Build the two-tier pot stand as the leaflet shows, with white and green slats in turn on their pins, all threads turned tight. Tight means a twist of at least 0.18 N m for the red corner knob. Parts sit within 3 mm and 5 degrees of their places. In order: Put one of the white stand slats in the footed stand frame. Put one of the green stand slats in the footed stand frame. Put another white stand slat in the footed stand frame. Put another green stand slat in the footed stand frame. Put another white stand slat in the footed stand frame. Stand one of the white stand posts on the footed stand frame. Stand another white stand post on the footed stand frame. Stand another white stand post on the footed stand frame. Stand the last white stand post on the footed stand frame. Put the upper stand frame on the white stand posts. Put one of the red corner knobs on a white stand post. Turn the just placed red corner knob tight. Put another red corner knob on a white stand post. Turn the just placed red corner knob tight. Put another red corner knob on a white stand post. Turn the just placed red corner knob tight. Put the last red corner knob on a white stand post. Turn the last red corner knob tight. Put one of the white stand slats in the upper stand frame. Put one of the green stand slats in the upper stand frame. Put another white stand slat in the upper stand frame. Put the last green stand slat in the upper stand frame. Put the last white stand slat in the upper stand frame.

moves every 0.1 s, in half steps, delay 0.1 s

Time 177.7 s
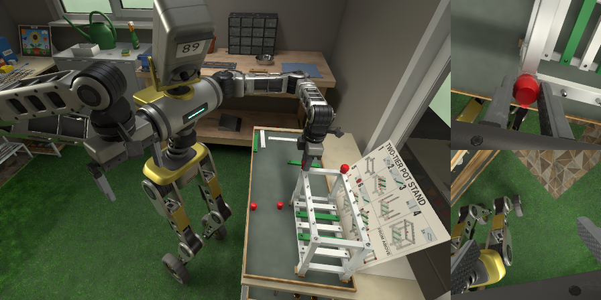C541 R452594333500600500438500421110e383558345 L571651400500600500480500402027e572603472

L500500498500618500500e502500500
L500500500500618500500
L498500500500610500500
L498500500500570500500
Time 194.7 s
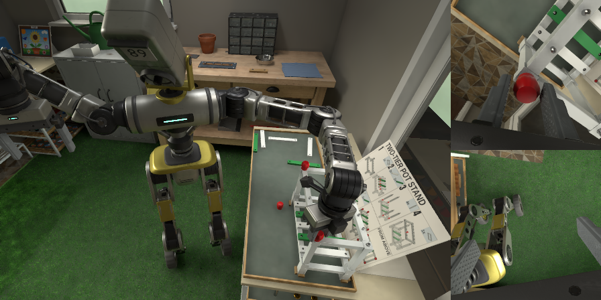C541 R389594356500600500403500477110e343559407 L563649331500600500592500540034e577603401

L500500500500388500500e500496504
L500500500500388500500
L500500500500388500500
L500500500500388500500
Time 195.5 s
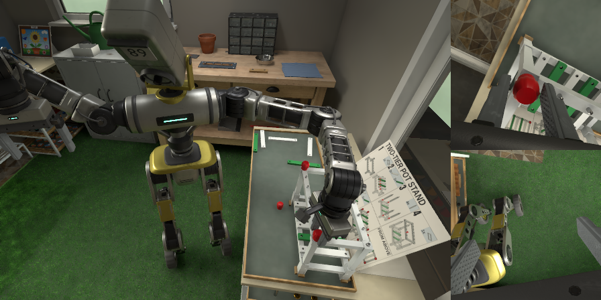C541 R389594356500600500403500477110e343559407 L563649331501600500495500600034e577603401

L500502500500610500500
L500502500500610500500e500498502
L500502500500612500500
L500502500500612500500
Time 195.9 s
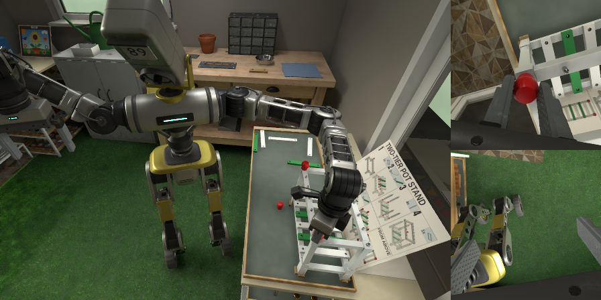C541 R389594356500600500403500477110e342558407 L563649331500600500570500572026e577603401

L500502500502612500500
Re500502500 L500502498502612500500e500496498
L500502498500612500500
L500502500500610500500
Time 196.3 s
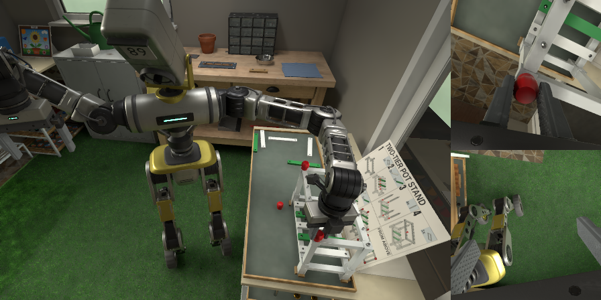C541 R389594356500600500403500477110e342558407 L563649331500600500600500496026e577603401

L500502500500610500500
L500502500500612500500
Re500502500 L500502498500612500500e500494500
L500502498500612500500
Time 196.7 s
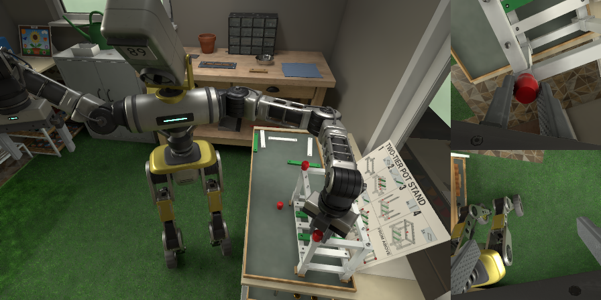C541 R389594356500600500403500477110e342558407 L563649331500600500565500424026e577604402

L500502500500612500500
L500502500500612500500
L500502500500610500500
L500502500500610500500e498496498
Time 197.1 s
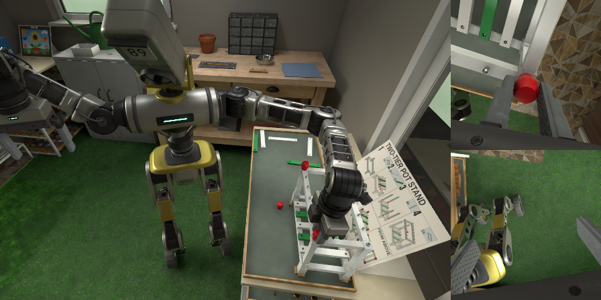C541 R389594356500600500403500477110e342559407 L563649331500600500488500401026e577603401

L500502500500612500500
L500502500500612500500
L500502500500612500500
L500502500500612500500e500498502
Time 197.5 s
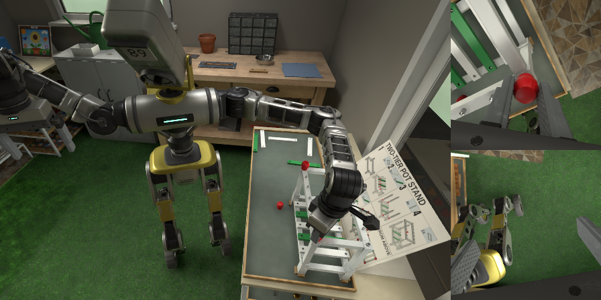C541 R389594356500600500403500477110e343559407 L563649331500600500418500442026e577603401

L500502500500604500500
L500502500500564500500
L500502500500524500500
hold
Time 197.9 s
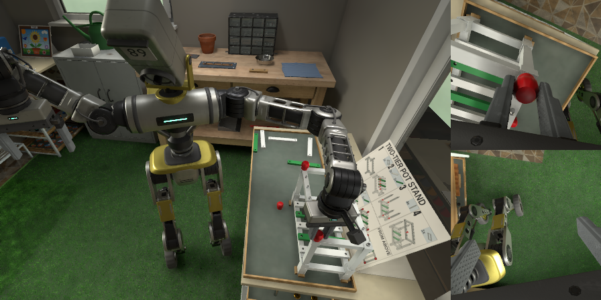C541 R389594356500600500403500477110e342559407 L563649331500600500400500498026e577603401

hold
L500502500500452500510
L500502500500406500508
L500500498500390500500e498496498
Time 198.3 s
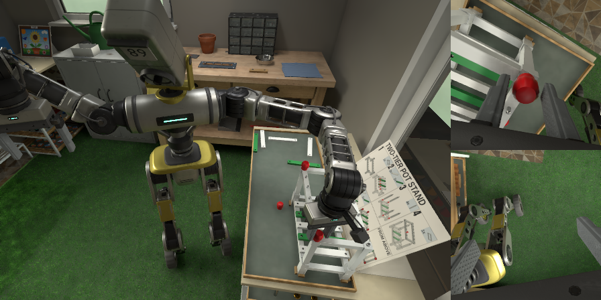C541 R389594356500600500403500477110e342559407 L563649331500600500403500476036e577603401

L500498498500390500500
L500498500500388500500
L500500500500388500500
L502500500500390498500e500498504
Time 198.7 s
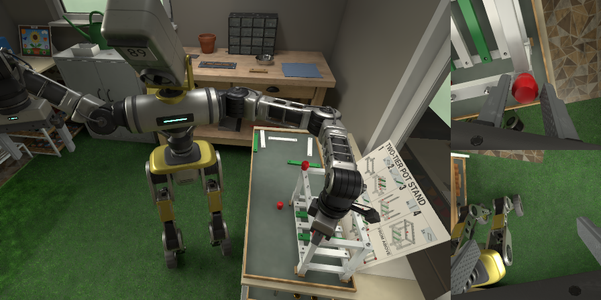C541 R389594356500600500403500477110e342559407 L562649331500600500452500412034e577603401

L500500500500390498500
L500500500500388500500
L500500500500388500500
L500500500500390500500e500498504
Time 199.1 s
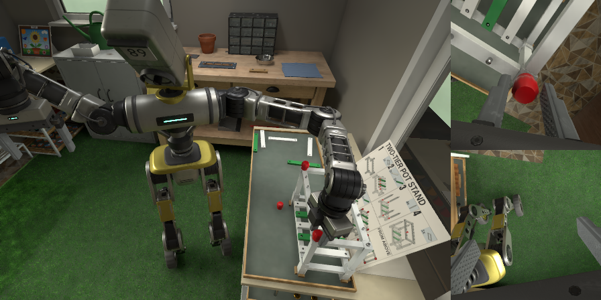C541 R389594356500600500403500477110e342559407 L563649331500600500533500405034e577603401

L500500500498390500500
L500500500500388500500
Re500502500 L500500500500388500500e500496500
L500500500500390500500
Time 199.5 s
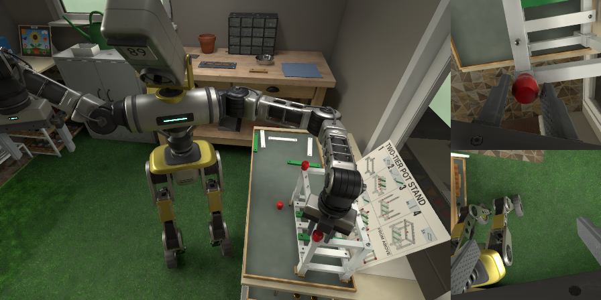C541 R389594356500600500403500477110e342559407 L563649331500600500592500460034e577603401

L500500500500390500500
L500500500500388500500
L500500500500388500500
Re500500502 L500500500500390500500e500496502
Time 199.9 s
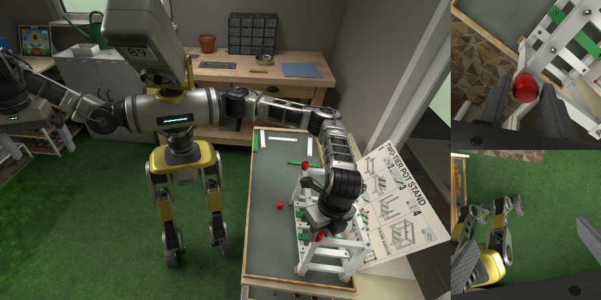C541 R389594356500600500403500477110e342559407 L563649331500600500591500541034e577603401

L500500500500390500500
L500500500498388500500
L500500500500388500500
L500500500500388500500e498496498
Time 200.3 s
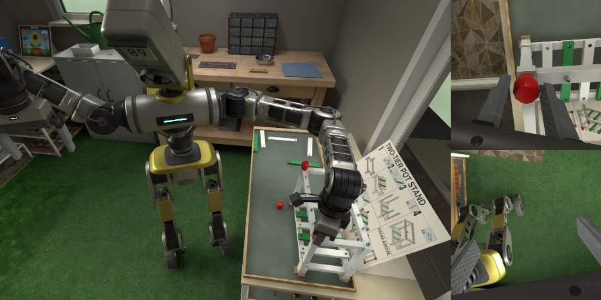C541 R389594356500600500403500477110e342559407 L563649331500600500532500595034e577603401

L500500500500404500500
L500500500500482500500
L500500500500564500465
L500500500500604500500
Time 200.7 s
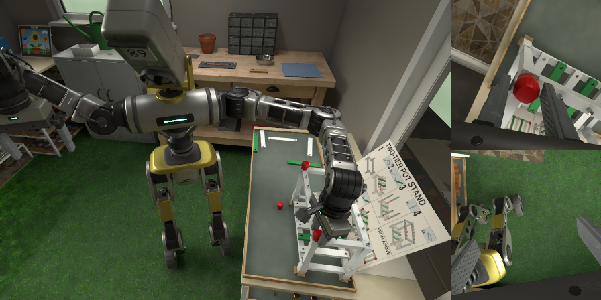C541 R389594356500600500403500477110e343559407 L563649331500600500496500600034e577603401

L500500500500612500500e500496504
L500500500500612500500
L500500500500610500500
L500500500500610500500
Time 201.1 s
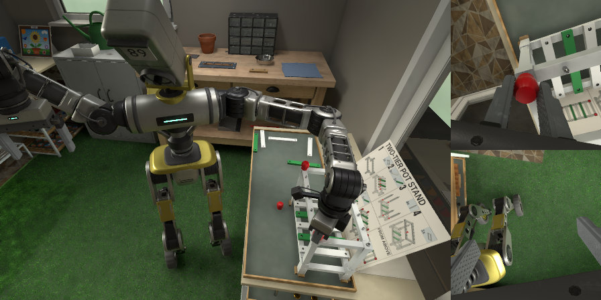C541 R389594356500600500403500477110e343559407 L563649331500600500570500571026e577603402

L500502500500612500500
L500502500500612500500e498494500
L500502500500612500500
L500502500500612500500
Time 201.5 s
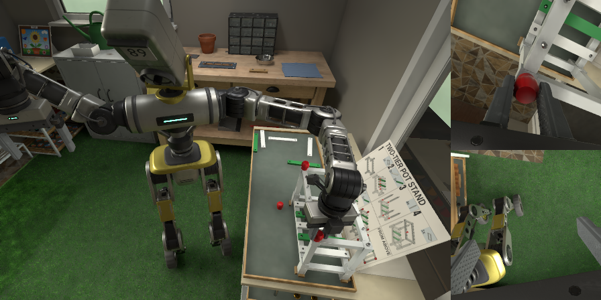C541 R389594356500600500403500477110e342559407 L563649331500600500600500496026e577603402

L500502500500610500500
L500502500500610500500
L500502500500612500500e498496500
L500502500500612500500
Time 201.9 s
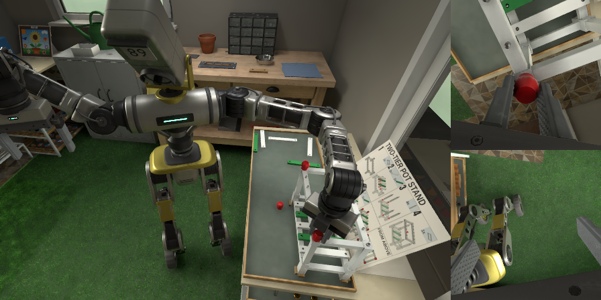C541 R389594356500600500403500477110e342559407 L563649331500600500565500424026e577604402

L500502500500612500500
L500502500500612500500
L500502500500610500500
L500502498500610500500e498496500
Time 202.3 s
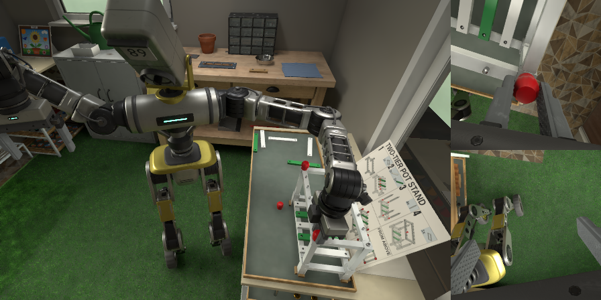C541 R389594356500600500403500477110e342559407 L563649331500600500487500401026e577603402

L500502498500612500500
L500502500500612500500
L500502500500612500500
Re500502500 L500502500500612500500e500496500
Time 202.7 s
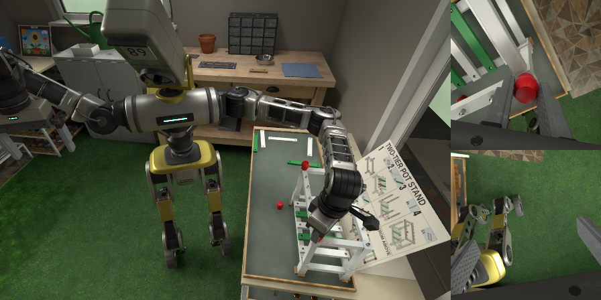C541 R389594356500600500403500477110e342559407 L563649331500600500418500442026e577603401

L500502500500604500500
L500502500500564500500
L500502498500524500500
hold
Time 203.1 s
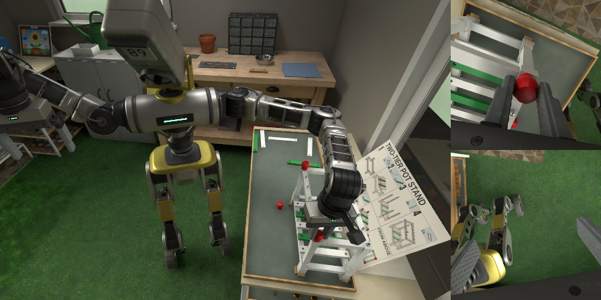C541 R389594356500600500403500477110e342559407 L563650331500600500400500498026e577603402

hold
L500502500500452500510
L500502500500406500509
L500500500500390500500e500498502
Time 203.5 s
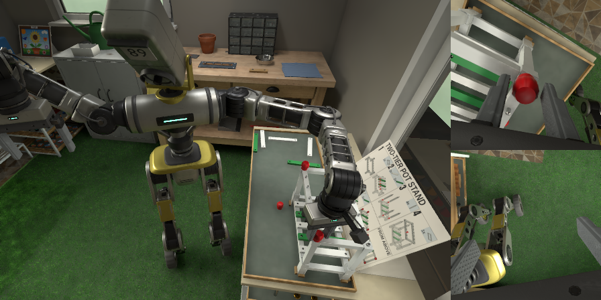C541 R389594356500600500403500477110e342559407 L562650331500600500403500476036e577603401

L500498500500390500500
L500498500500388500500
L500500500500388500500
Re500502500 L500500498500388498500e500496500
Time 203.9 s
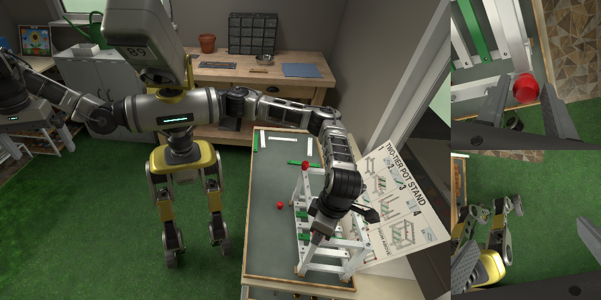C541 R389594356500600500403500477110e342559407 L563650331500600500452500412035e577603401

L500500500500390500500
L500500500500390500500
L502500500500388500500
L500500500500388500500e498496500
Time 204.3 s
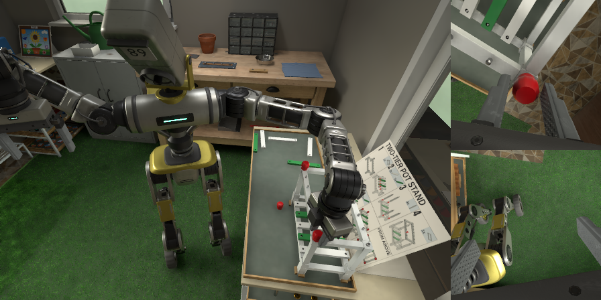C541 R389594356500600500403500477110e342559407 L563650331500600500532500405035e577603401

L500500500500388500500
L500500500500390500500
L500500500500390500500
L500500500500388500500e500500502
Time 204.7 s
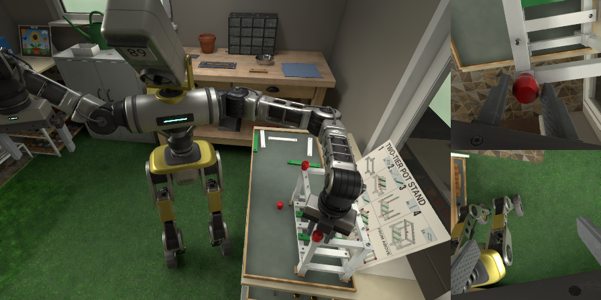C541 R389594356500600500403500477110e342559407 L563650331500600500592500460035e577603401

L500500500500388500500
L500500500500390500500
Re500502500 L500500500500390500500e500496500
L500500500500388500500
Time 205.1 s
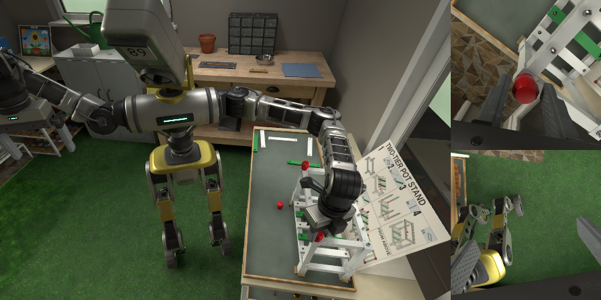C541 R389594356500600500403500477110e342559407 L563650331500600500591500540035e577604401

L500500500500388500500
L500500500500388500500
L500500500500388500500e500500504
L500500500500390500500
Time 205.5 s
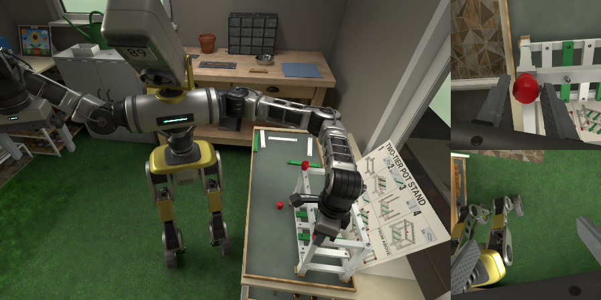C541 R389594356500600500403500477110e342559407 L563650331500600500531500595035e577604401

L500500500500404500500
L500500500500480500500
Re502500500 L500500500500564500465e500494502
L500500500500604500500
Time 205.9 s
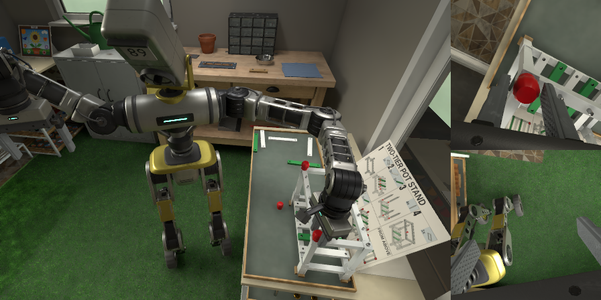C541 R389594356500600500403500477110e342559407 L563650331500600500495500600035e577604401

L500500500498612500500
L500500500500612500500
L500500498500612500500
L500500498500612500500e498496500
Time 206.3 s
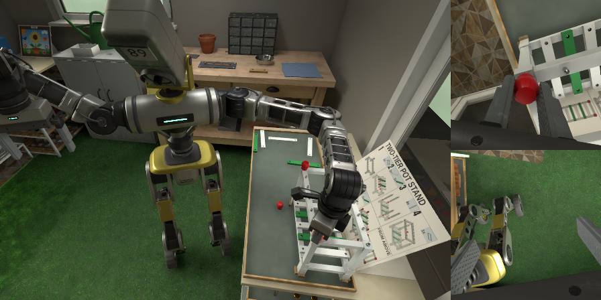C541 R389594356500600500403500477110e342559407 L563650331500600500570500571026e577604401

L500500500500610500500
L500500500500610500500
L500500500500612500500
L500500500500612500500e500498502
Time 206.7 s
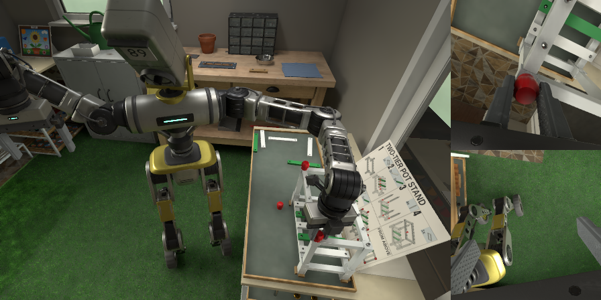C541 R389594356500600500403500477110e342559407 L563650331500600500600500497026e577603401

L500500500500612500500
L500500500500612500500
L500500500500610500500
Re500502500 L500500500500610500500e500494500
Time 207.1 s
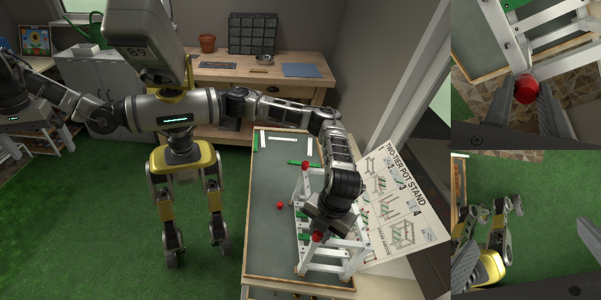C541 R389594356500600500403500477110e342559407 L563650331500600500565500424026e577604402

L500500500500612500500
L500500500502612500500
L500500500502612500500
L500500500500612500500
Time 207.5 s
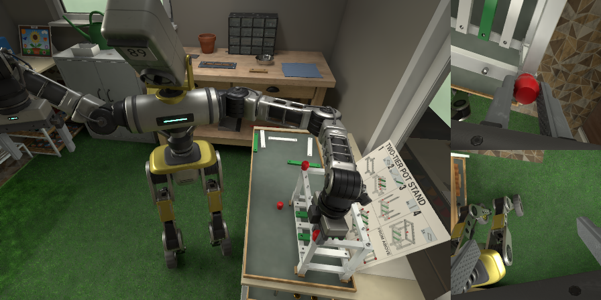C541 R389594356500600500403500477110e342559407 L563650331500600500488500401026e577603402

L500500500500610500500e498494502
L500500500500610500500
L500500500500612500500
L500500500500612500500
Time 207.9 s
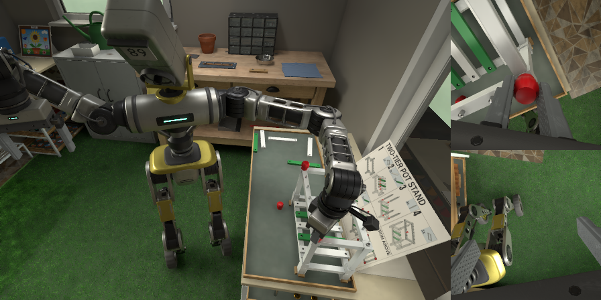C541 R389594356500600500403500477110e342559407 L563650331500600500419500442026e577603402

L500500500500604500500
L500500500500566498500
hold
hold
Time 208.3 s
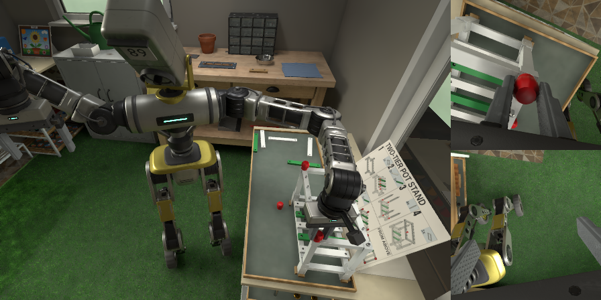C541 R389594356500600500403500477110e342559407 L563650331500600500400500498026e577604402

L500500500500500500500
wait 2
L500500500500454500510e498494500
L500500500500408500509
L500500500500390500500
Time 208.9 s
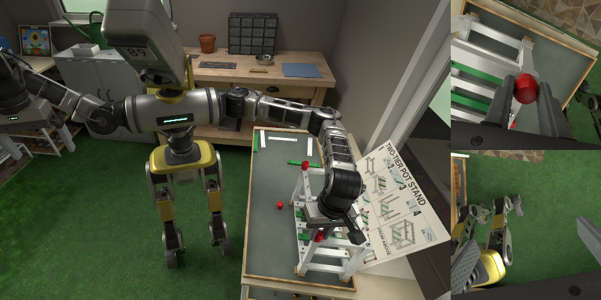C541 R389594356500600500403500477110e342559407 L562650331500600500401500486034e577603402

L500500500500390500500
Re500502500 L500500500500388500500e500496498
Re504496506 L500500500500388500500
L500500500500390500500
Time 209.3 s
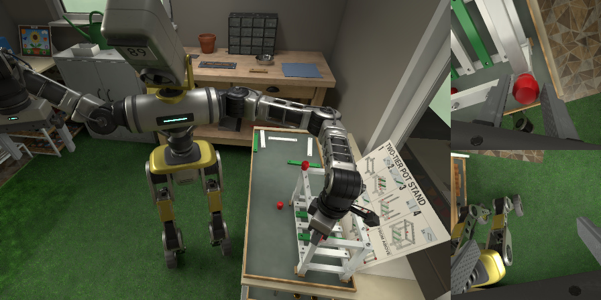C541 R389594356500600500403500477110e342559407 L562650331500600500443500418035e577603402

L500500500500390500500
L500500500502388500500
L500500500502388500500e498498498
L500500500500390500500
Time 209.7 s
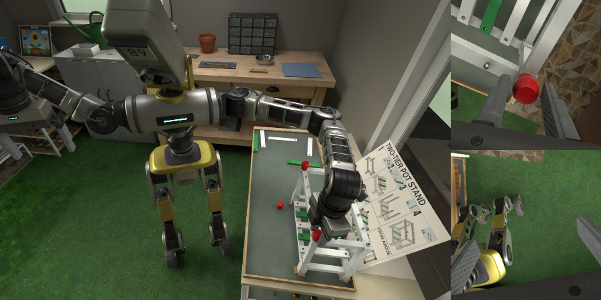C541 R389594356500600500403500477110e343558407 L563650331500600500523500403035e577604401

L500500500498390500500
Re500502500 L500500500500388500500e500498500
L500500500500388500500
L500500500500390500500
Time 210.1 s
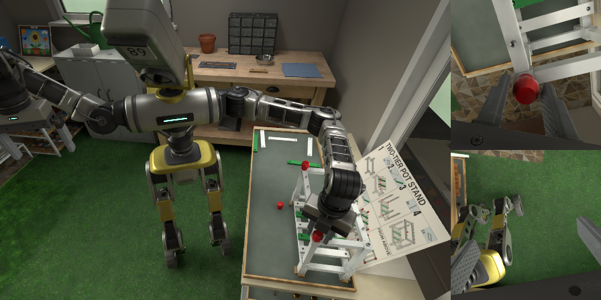C541 R389594356500600500403500477110e343558407 L563650331500600500587500451035e577603402

L500500500500390500500
Re500502500 L500500500500388500500e500496500
L500500500500388500500
L500500500500390500500
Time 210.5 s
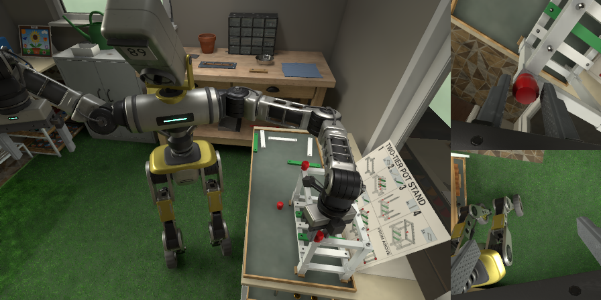C541 R390594356500600500403500477110e343558407 L563650331500600500595500531035e577603401

L500500500500390500500
L500500500500388500500e498496502
L500500500500388500500
L500500500498390500500
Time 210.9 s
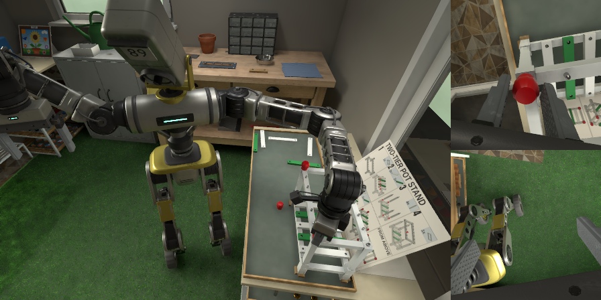C541 R390594356500600500403500477110e343558407 L563650331500600500541500591035e577603401

L500500500500404500500
L500500500500480500500
L500500500500564500465
L500500500500604500500e502496502
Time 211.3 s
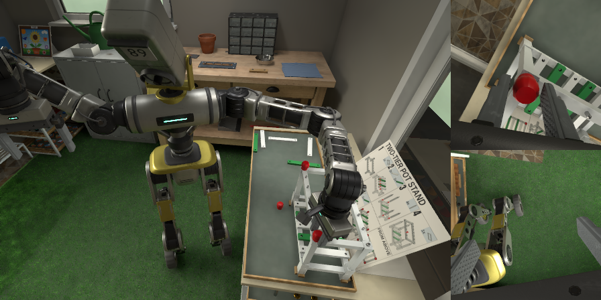C541 R389594356500600500403500477110e343558407 L563650331500600500488500599035e577604401

L500500500500612500500
L500500500500612500500
L500500500500612500500
Re500502500 L500500500500610500500e500496500
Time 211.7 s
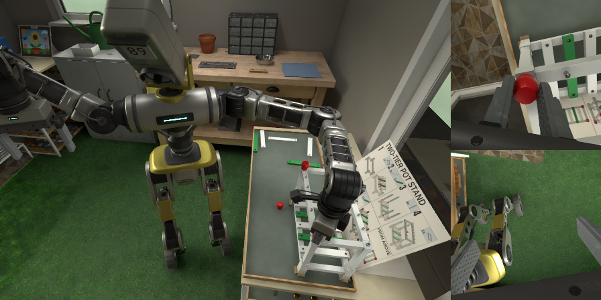C541 R389594356500600500403500477110e342558407 L563650331500600500563500578026e577604402

L500500500500610500500
L500500500500612500500
L500500500500612500500
Re500502500 L500500500500612500500e500496498
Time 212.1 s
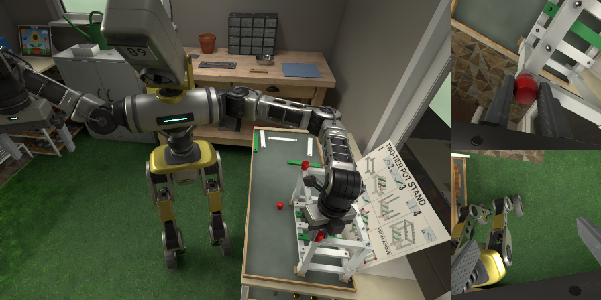C541 R389594356500600500403500477110e343558407 L563650331500600500600500507026e577603402

L500500498500612500500
L500500500500610500500
L500500500500610500500
L500500500500612500500e498498500
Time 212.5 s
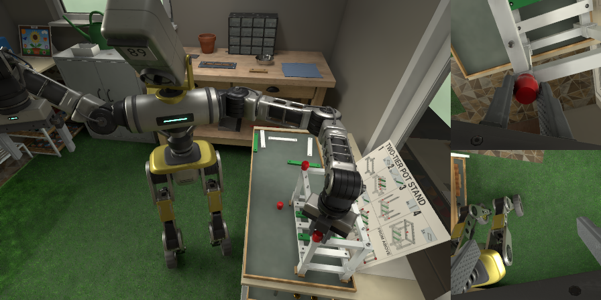C541 R389594356500600500403500477110e343558407 L563650331500600500572500431026e577603402

L500500500500612500500
L500500500500612500500
L500500500500612500500
Re500502500 L500500500500610500500e500494500
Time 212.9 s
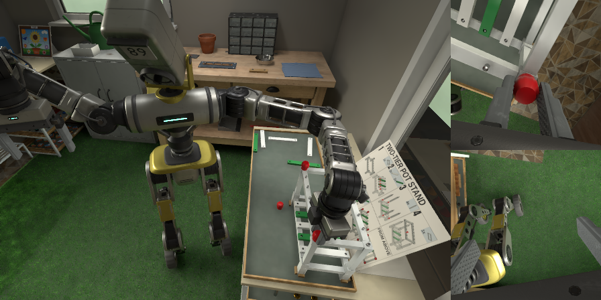C541 R389594356500600500403500477110e342558407 L563650331500600500498500400026e577604402

L500500500500610500500
L500500500500612500500
L500500500500612500500
L500500500500612500500
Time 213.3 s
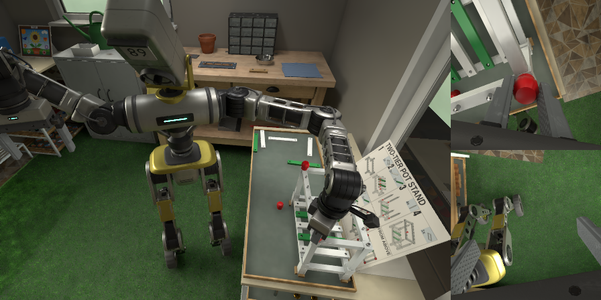C541 R389594356500600500403500477110e342559407 L563650331500600500425500434026e577603402

Re502500500 L500500500500604500500e500496500
L500500500500564500500
L500500500500524500500
hold
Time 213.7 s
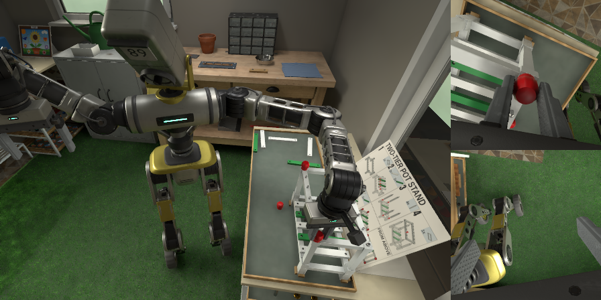C541 R389594356500600500403500477110e343559407 L563650331500600500400500497026e577603402

hold
L500500500500454500510
L500500500500406500508
L500500500500390500500
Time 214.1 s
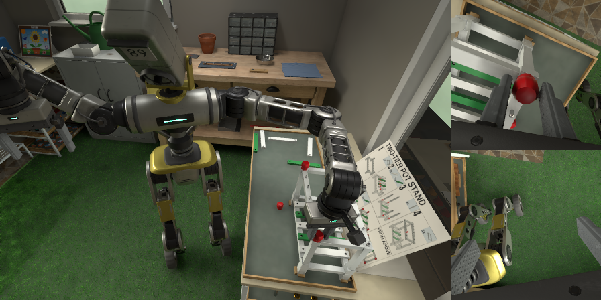C541 R389594356500600500403500477110e343559407 L563650331500600500401500486037e577603402

L500500500500390500500e498496500
L500500500500388500500
L500500500500388498500
L500502500500388500500
